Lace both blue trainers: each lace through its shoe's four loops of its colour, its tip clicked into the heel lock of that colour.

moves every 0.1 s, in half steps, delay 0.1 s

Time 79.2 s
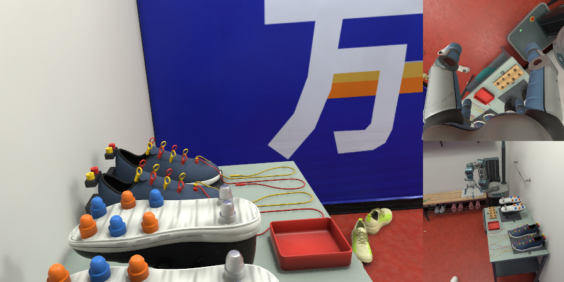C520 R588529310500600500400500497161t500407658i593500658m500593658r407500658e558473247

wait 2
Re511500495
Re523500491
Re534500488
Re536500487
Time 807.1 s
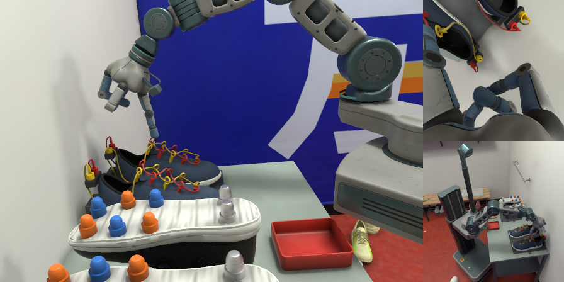C520 R430551450440580496420440496084t500373635i504500627m500476598r490500630e539481445

R541496497487550462500r508500494
R543498494483560461500
R541500495478568467500r508500493
R535502497477574477500r508500493
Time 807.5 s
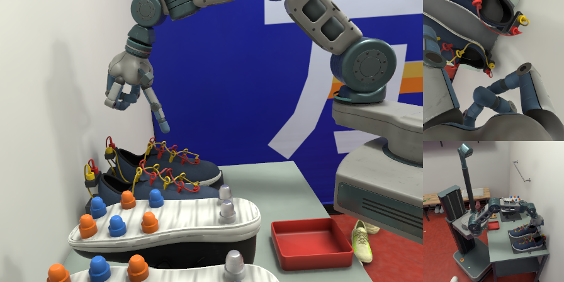C520 R438551449460592505413461528084t500374636i505500627m500476598r492500630e535480440

R528504500479578487500e489506492
R524506499481580493500
R524506499480580497500r508500493
R523506497480580501500
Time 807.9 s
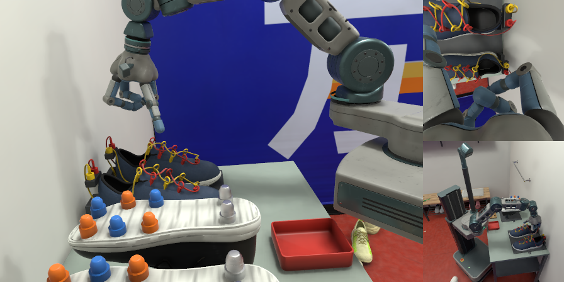C520 R445552449475596507440478577084t500374636i505500627m500476598r492500630e533480438

R523506497483582504500
R520508501489582509500
R516512500494580513500
R512518502504580513500
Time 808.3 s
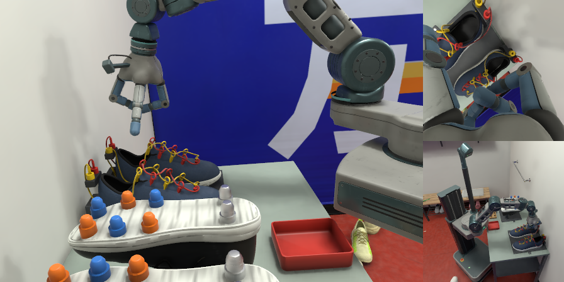C520 R450553448476597510495489599084t500374636i505500627m500476598r492500630e536478437

R508520503515578512500
R502522500521574509500
R502522500524568505500
R502516500520554503500
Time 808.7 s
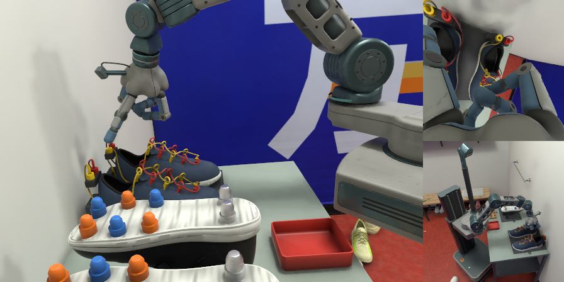C520 R452557450479593530551484585084t500374636i505500627m500476598r492500630e533478428

R502510498514536500500
R502504500
R502502500502504500500
hold
